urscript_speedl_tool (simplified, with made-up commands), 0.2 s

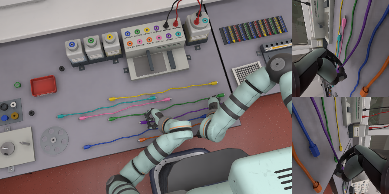R 303 1032 239, 60 79 15, -23 0 97, 0, tips 15 32 90, 15 47 91, 6 38 53. L 5 1032 170, -58 79 -22, 23 -11 -97, 0, tips 14 -30 90, 16 -45 92, 6 -36 57. Base. Camera 1801, 0 97 26, 100 0 0

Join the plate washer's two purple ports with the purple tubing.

right: speedl(in_tool([-0.010, 0.003, -0.019, 0.00, 0.00, 0.00]), a=5)
right: rq_move(255)
right: set_thumb([0.000, 0.000, 0.000])
right: set_index([0.000, 0.000, 0.000])
right: set_middle([0.000, 0.000, 0.000])
left: speedl(in_tool([-0.011, 0.001, -0.022, 0.00, 0.00, 0.00]), a=5)
left: rq_move(255)
left: set_thumb([0.000, -0.001, 0.003])
left: set_index([0.000, 0.000, 0.000])
left: set_middle([0.000, 0.000, -0.008])
set_base([0.000, 0.000, 0.00])
